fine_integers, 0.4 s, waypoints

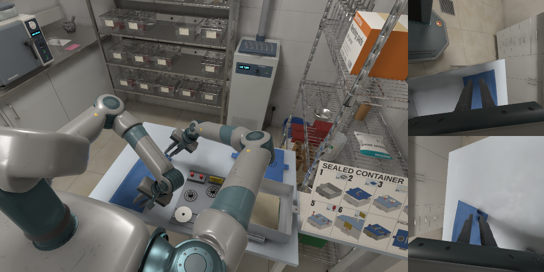R 680 88 54, -1 62 -79, 1 -79 -62, 20. L 381 101 56, -1 62 -79, -1 79 62, 20. Base. Camera -52 -285 912, 71 19 -68, 27 -96 2
68033,8811,5362,-24787,-203,87,1985,38054,10068,5607,247,-29620,-10209,1993,0,0,0

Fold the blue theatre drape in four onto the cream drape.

68063,7998,6473,-24786,-218,117,1985,38119,9368,6795,285,-29673,-10271,1993,3,-15,-1
